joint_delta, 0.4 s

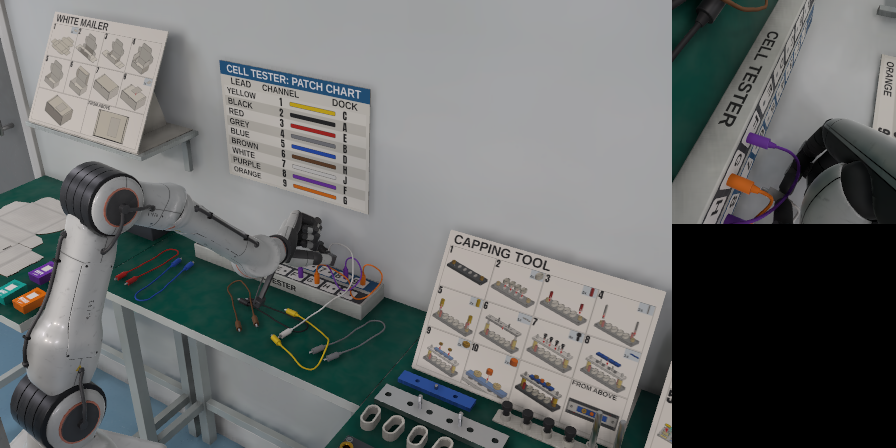R joints 22 19 117 -15 -33 -49, 742 -259 102, 59 -70 -40, 76 65 0, 0, tips 24 52 154, 26 79 156, 9 64 89, -14 61 80, -31 59 72. Torso joints 380. Base. Camera -620 -691 983, 83 26 -49, 29 -96 -1

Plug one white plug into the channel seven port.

R500500500500501500500t502510496i502490495m500500500r500500500l501499500
